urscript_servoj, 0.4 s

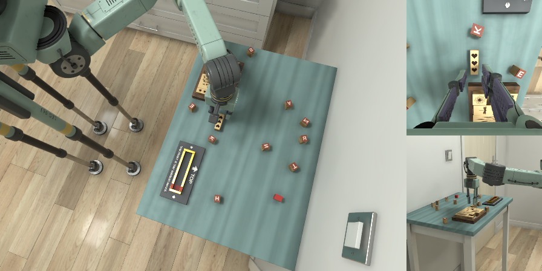R joints -38 100 85 109 79 92 38, 674 -137 55, 0 0 -100, -94 34 0, 32. Torso joints 619. Base. Camera 656 -459 832, -5 30 -95, 100 -1 -6
servoj([-0.6666, 1.7401, 1.4761, 1.8999, 1.3799, 1.6073, 0.6714])
rq_move(187)
set_torso([0.619])
set_base([0.000, 0.000, 0.0000])

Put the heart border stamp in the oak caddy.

servoj([-0.6670, 1.7180, 1.5087, 1.9116, 1.4124, 1.5820, 0.6664])
rq_move(236)
